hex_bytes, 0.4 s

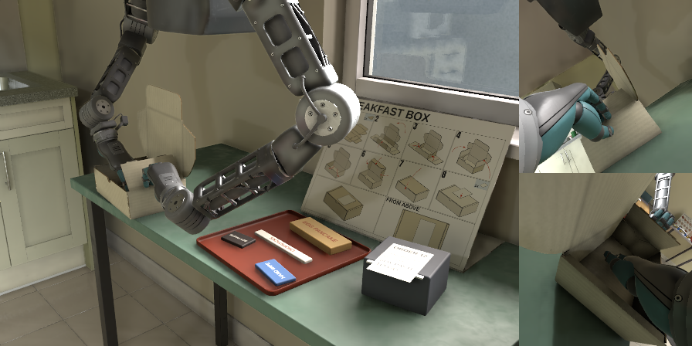R -369 530 1365, -7 100 7, 69 9 -72, 29, tips 55 104 74, 27 143 97, 5 153 102, -18 145 98. L -240 459 1195, -41 57 71, 27 82 -50, 15, tips 15 -33 125, 22 -62 126, 4 -65 125, -12 -61 122. Base. Camera 1330, 0 33 94, 100 0 0

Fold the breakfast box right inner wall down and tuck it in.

800800800800800800D9680080080080080080080480C80280080080080481F81F800800800FC78008008007EF81D80180A823804800800800800800800
